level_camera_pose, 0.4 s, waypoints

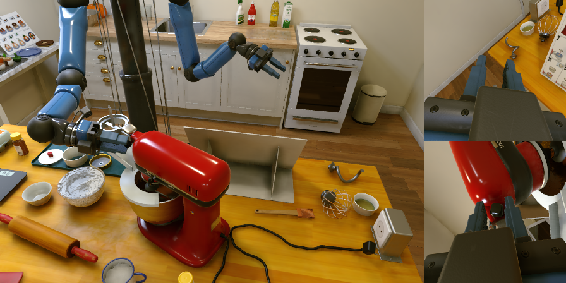R -256 523 683, 97 24 1, -24 96 17, 29. L 273 476 1105, 74 34 -57, -66 54 -53, 27. Base. Camera 837, 0 60 80, 100 -1 0
R436631421597524501476596517029 L568619526574534443434554447027 B500500500

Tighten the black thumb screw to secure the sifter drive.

R436631421597525501476596517000
